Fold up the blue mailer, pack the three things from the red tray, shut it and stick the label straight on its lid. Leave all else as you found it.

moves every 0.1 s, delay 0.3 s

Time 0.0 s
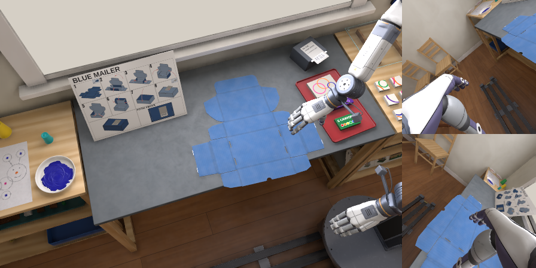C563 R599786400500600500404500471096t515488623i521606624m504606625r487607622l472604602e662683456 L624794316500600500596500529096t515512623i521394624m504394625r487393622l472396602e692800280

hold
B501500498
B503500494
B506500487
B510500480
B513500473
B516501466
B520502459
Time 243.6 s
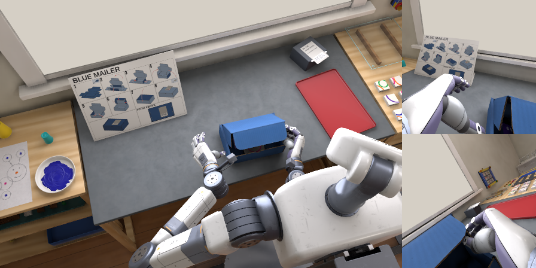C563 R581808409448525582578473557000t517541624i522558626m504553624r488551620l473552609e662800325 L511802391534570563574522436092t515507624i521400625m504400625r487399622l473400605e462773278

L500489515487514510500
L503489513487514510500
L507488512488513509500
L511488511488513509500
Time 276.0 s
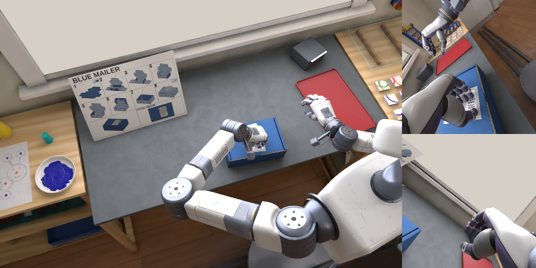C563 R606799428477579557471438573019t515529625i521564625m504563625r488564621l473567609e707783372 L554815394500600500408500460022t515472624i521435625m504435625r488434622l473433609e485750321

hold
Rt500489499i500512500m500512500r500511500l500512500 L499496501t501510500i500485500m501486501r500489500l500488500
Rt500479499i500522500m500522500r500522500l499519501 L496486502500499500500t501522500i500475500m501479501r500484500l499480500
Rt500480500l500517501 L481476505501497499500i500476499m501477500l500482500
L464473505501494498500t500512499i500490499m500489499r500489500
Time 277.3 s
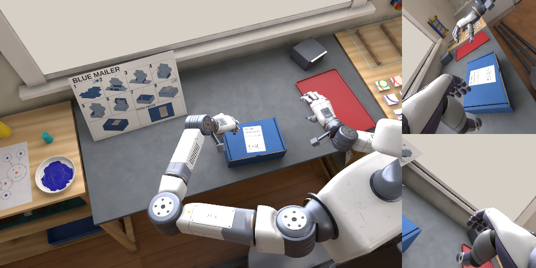C563 R606799428477579557471439573063t515508625i521585625m504585625r488586621l472588609e707783372 L521799397504600503418505442063t515492624i521415625m504414625r488414622l472412609e477741307

L481495502
L493498501
hold
hold
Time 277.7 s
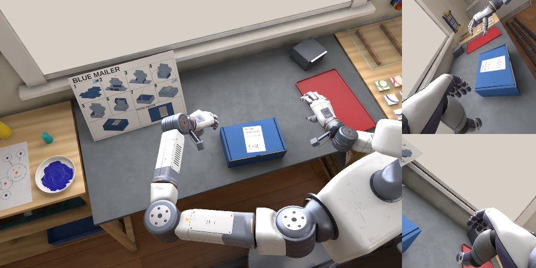C563 R605799428477579557471439573063t515508625i521585625m504585625r488586621l472588609e707783372 L504793399507600506426509434063t515492624i521415625m504414625r488414622l472412609e476739302

hold
hold
hold
hold
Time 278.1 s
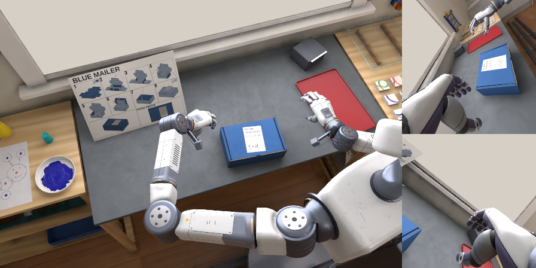C563 R606799428477579557471439573063t515508625i521585625m504585625r488586621l472588609e707783372 L503793399507600506426509434063t515492624i521415625m504414625r488414622l472412609e476739301

hold
hold
hold
hold
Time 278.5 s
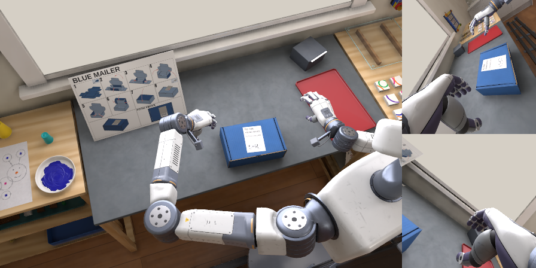C563 R606799428477579557471439573063t515508625i521585625m504585625r488586621l472588609e707783372 L503793399507600506426509434063t515492624i521415625m504414625r488414622l472412609e476739302

done
